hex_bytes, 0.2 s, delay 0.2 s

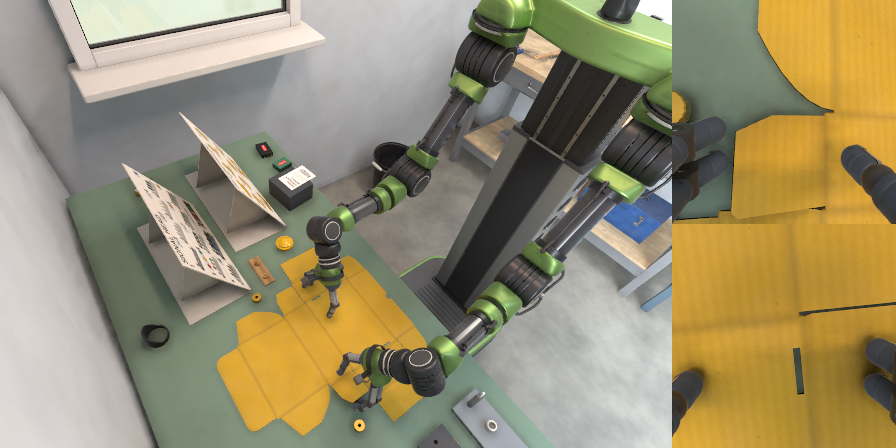R 28 1009 561, -19 98 -11, -57 -2 82, 101, tips 0 -60 145, 12 58 147, -12 58 146. L 116 990 303, -44 88 -16, -53 -11 84, 70, tips 0 45 145, 12 -43 147, -12 -42 147. Base. Camera 1829, 6 76 64, 100 -8 0

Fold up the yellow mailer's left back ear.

8007F47FE80080080037880080080080080080080080F80A84A8DC7807717FE80F6F9800800800800800800800800800800802805
